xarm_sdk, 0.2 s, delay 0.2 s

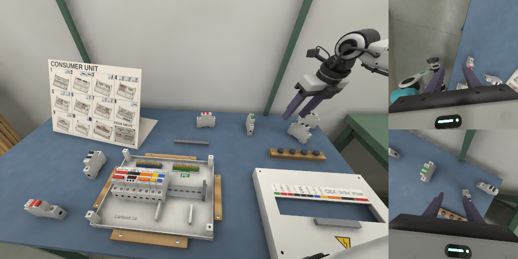R 487 -527 124, 23 -2 -97, -11 -99 0, 61. L 361 353 163, 0 0 -100, 100 -2 0, 55. Base. Camera 150 -25 472, 71 -23 -67, -30 -95 0
right.set_servo_cartesian([486.5, -526.9, 123.6, -179.7, -13.4, -6.4])
right.set_gripper_position(406)
left.set_servo_cartesian([360.6, 352.9, 162.8, -179.9, 0.1, 88.9])
left.set_gripper_position(366)
base.move(0.0, 0.0, 0.0)

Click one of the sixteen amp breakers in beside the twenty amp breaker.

right.set_servo_cartesian([505.0, -629.4, 122.7, -180.1, -16.8, -20.9])
left.set_servo_cartesian([360.6, 353.0, 162.7, -179.9, 0.1, 88.9])
base.move(-0.1, 0.0, 0.0)
